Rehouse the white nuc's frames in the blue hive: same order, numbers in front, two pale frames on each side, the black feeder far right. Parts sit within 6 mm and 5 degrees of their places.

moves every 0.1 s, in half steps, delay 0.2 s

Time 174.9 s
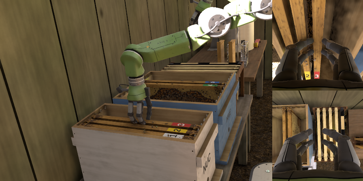C519 R578559654456587523546500589025t518479647i518521647m482521647r482479647e659541596 L493620499500600500546500589020t518518646i518482646m482482646r482518646e567535497

Li500535479m500535479r500463478
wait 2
L504498501
L504490501
L502474500
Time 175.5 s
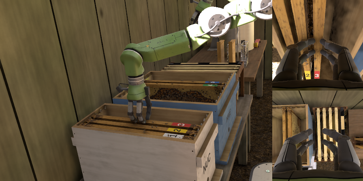C519 R578559654456587523546500589025t518479647i518521647m482521647r482479647e659541596 L493619499499600500546500589011t518513644i518486645m482486645r482516645e567535497

L502458500
L500450502
L500450502
L502464502
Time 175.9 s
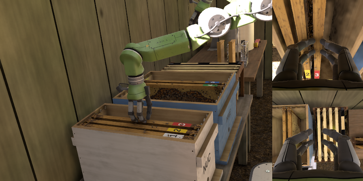C519 R577559654456587523546500589025t518479647i518521647m482521647r482479647e659541596 L493618499501600500545500589011t518513644i518486645m482486645r482516646e568535497

L502466500
L500474500
hold
hold
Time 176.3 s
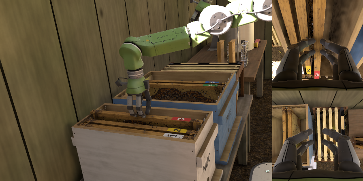C519 R578559654456587523546500589025t518479647i518521647m482521647r482479647e659541596 L493613499500600500546500589011t518513644i518486645m482486645r482516646e569533497

L504482501
L504474501
L504462501
L504446501
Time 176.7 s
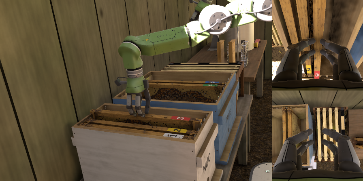C519 R578559654456587523546500589025t518479647i518521647m482521647r482479647e659541596 L492612499500600500546500589011t518513644i518486645m482486645r482516646e569533497

Re498498502 L503424503e502486500
L503404503e502478500
Re495502503 L505388505e500464502
Re495506503 L507376508e497448503
